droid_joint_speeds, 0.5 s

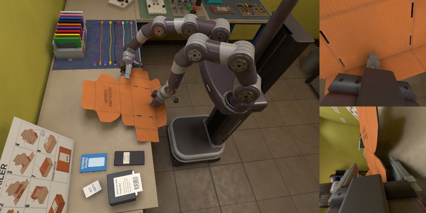R joints 19 90 1 55 -103 -83 102, 579 -136 824, 20 95 -23, 33 -29 -90, 94. L joints -27 34 50 90 0 -18 0, 424 4 765, 37 -19 -91, -45 -89 0, 0. Torso joints 694. Base. Camera 560 641 1709, -16 -54 -83, -99 14 10

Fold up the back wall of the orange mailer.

[-0.07, 0.05, 0.01, -0.04, 0.09, -0.05, -0.01, 0.00, 0.02, -0.10, -0.13, -0.01, 0.04, 0.23, -0.02, 1.00, 0.000, 0.000, 0.000, 0.000]
